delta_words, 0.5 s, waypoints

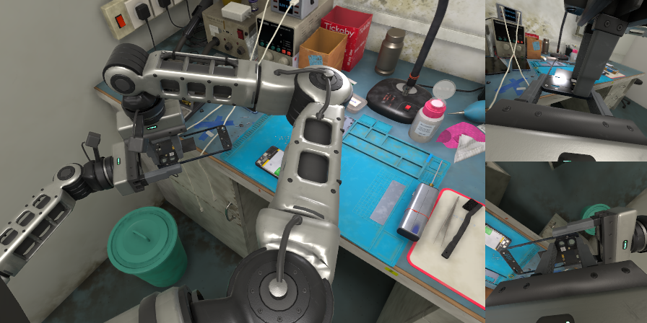R -200 473 392, -1 100 1, -96 -1 -27, 39. L -198 496 411, 96 1 29, 29 0 -96, 73. Camera 1353, -8 79 61, 100 9 0

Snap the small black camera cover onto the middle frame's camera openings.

R right 1 down 21 tipleft 1 close 39 L right 1 up 5 tipright 1 close 10
